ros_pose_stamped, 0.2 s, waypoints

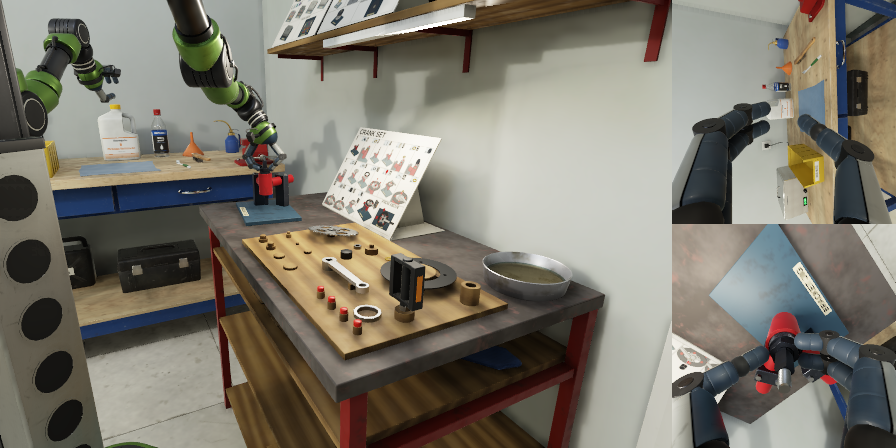R 667 -93 990, 0 0 -100, -4 100 0, 26, tips 0 -23 128, 12 18 129, -12 21 130. L 611 414 1241, 90 33 -30, -29 -10 -95, 30, tips 0 24 145, 12 -23 146, -12 -23 146. Base. Camera -504 -705 1223, 91 29 -30, 31 -95 1
right_pose: {position: {x: 0.6668, y: -0.0934, z: 0.9902}, orientation: {x: 0.021, y: -1.000, z: -0.001, w: 0.000}}
right_gripper: {position: 0.0256}
right_thumb: {thumb_x: 0.0000, thumb_y: -0.0231, thumb_z: 0.1284}
right_index: {index_x: 0.0115, index_y: 0.0183, index_z: 0.1291}
right_middle: {middle_x: -0.0115, middle_y: 0.0208, middle_z: 0.1295}
left_pose: {position: {x: 0.6109, y: 0.4136, z: 1.2409}, orientation: {x: -0.661, y: 0.465, z: -0.337, w: 0.484}}
left_gripper: {position: 0.0297}
left_thumb: {thumb_x: 0.0000, thumb_y: 0.0240, thumb_z: 0.1455}
left_index: {index_x: 0.0115, index_y: -0.0229, index_z: 0.1461}
left_middle: {middle_x: -0.0115, middle_y: -0.0229, middle_z: 0.1461}
base: {forward: 0.0000, left: 0.0000, turn_left: 0.000}

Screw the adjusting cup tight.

right_pose: {position: {x: 0.6667, y: -0.0940, z: 0.9922}, orientation: {x: 0.073, y: -0.997, z: 0.000, w: 0.001}}
right_gripper: {position: 0.0302}
right_thumb: {thumb_x: 0.0000, thumb_y: -0.0250, thumb_z: 0.1284}
right_index: {index_x: 0.0115, index_y: 0.0233, index_z: 0.1291}
right_middle: {middle_x: -0.0115, middle_y: 0.0238, middle_z: 0.1295}
left_pose: {position: {x: 0.6106, y: 0.4138, z: 1.2409}, orientation: {x: -0.660, y: 0.465, z: -0.337, w: 0.484}}
left_gripper: {position: 0.0302}
left_thumb: {thumb_x: 0.0000, thumb_y: 0.0236, thumb_z: 0.1454}
left_index: {index_x: 0.0115, index_y: -0.0232, index_z: 0.1462}
left_middle: {middle_x: -0.0115, middle_y: -0.0232, middle_z: 0.1462}
base: {forward: -0.0002, left: -0.0001, turn_left: 0.000}
